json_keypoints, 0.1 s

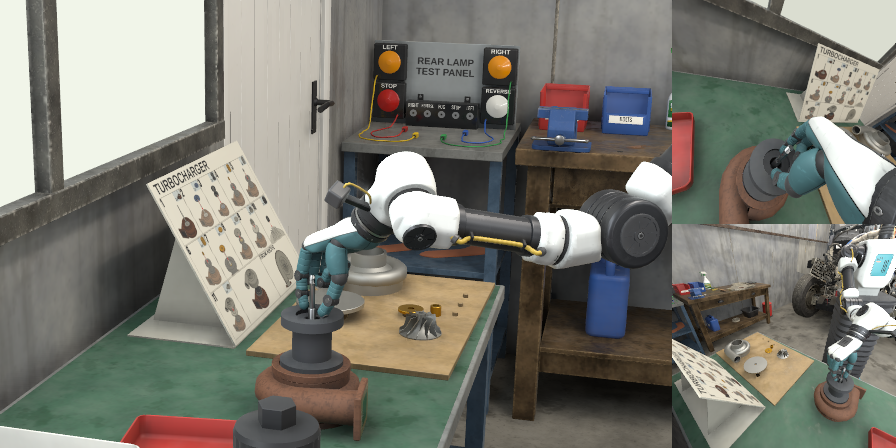R 645 -286 157, 23 7 -97, 43 -90 4, 14, tips 15 27 124, 16 67 126, 6 43 71, -10 41 64, -21 39 57. Base. Camera 1022 1155 655, -26 -93 -25, -96 27 2
{"arm": {"points": [618.0, -293.4, 274.1, 637.8, -270.5, 156.8, 652.4, -300.7, 158.1], "thumb": [15.3, 26.7, 123.6], "index": [15.5, 67.0, 125.6], "middle": [6.4, 43.4, 71.1], "ring": [-9.8, 40.7, 63.5], "little": [-21.2, 39.5, 57.1]}, "base": [0.0, 0.0, 0.000]}

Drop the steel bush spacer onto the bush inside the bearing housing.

{"arm": {"points": [609.0, -302.1, 284.1, 627.0, -274.9, 166.6, 645.2, -314.4, 168.3], "thumb": [15.3, 18.7, 124.6], "index": [15.5, 72.0, 125.6], "middle": [6.5, 43.6, 72.8], "ring": [-9.8, 40.7, 65.5], "little": [-21.2, 39.5, 59.1]}, "base": [0.2, 0.0, 0.000]}
